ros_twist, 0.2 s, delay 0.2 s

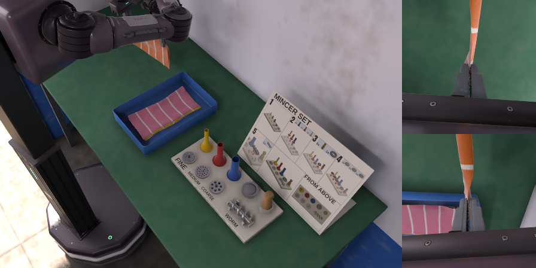R 516 -74 199, 7 -1 -100, 100 -5 7, 2. L 526 141 199, 8 -1 -100, -100 5 -8, 2. Base. Camera -344 -1015 1267, 45 39 -80, 64 -76 -1

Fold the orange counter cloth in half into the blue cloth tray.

right_twist: {linear: {x: -0.017, y: -0.073, z: 0.004}, angular: {x: -0.03, y: 0.13, z: 0.42}}
right_gripper: {position: 0.001}
left_twist: {linear: {x: -0.111, y: -0.083, z: 0.007}, angular: {x: 0.01, y: 0.10, z: 0.44}}
left_gripper: {position: 0.000}
cmd_vel: {linear: {x: 0.000, y: 0.000}, angular: {z: 0.00}}
